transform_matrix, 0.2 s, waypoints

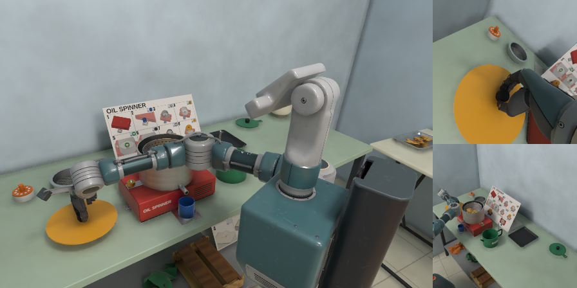R 634 175 847, 0 0 -100, 96 -30 0, 24, tips 15 27 124, 24 67 125, 6 66 125, -10 40 60, -21 39 55. Base. Camera -97 503 1488, 52 -72 -46, -79 -60 6
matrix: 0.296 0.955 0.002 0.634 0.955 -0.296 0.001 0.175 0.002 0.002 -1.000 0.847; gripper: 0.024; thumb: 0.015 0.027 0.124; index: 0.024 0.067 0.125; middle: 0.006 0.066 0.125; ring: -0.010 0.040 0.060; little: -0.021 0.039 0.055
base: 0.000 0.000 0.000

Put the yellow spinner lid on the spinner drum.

matrix: 0.295 0.955 0.002 0.634 0.955 -0.295 0.000 0.169 0.001 0.002 -1.000 0.896; gripper: 0.010; thumb: 0.016 0.043 0.120; index: 0.023 0.058 0.123; middle: 0.005 0.058 0.123; ring: -0.010 0.041 0.058; little: -0.021 0.040 0.053
